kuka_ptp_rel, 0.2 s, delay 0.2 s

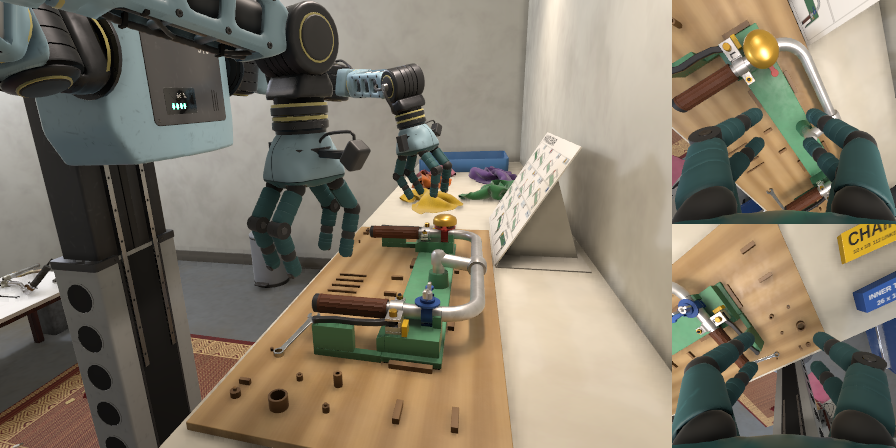R joints 108 59 -115 124 -87 78 1, 393 -216 210, -1 0 -100, -48 -88 0, 60, tips 19 -38 131, 19 38 131, -19 39 131, -19 -39 131. L joints 77 63 -85 114 -107 78 21, 479 242 191, 21 0 -98, 84 -51 18, 45, tips 18 31 131, 19 -30 131, -19 -30 131, -19 30 131. Torso joints 749. Base. Camera 565 -635 364, -30 92 -26, 95 30 -6

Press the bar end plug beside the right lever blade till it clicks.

R: PTP_REL {A1 -0.02, A2 0.04, A3 0.00, A4 -0.03, A5 -0.01, A6 -0.01, A7 -0.07}
R: GRIP(59.7)
L: PTP_REL {A1 -0.14, A2 6.07, A3 0.96, A4 -2.50, A5 4.01, A6 1.86, A7 -17.47}
L: GRIP(45.0)
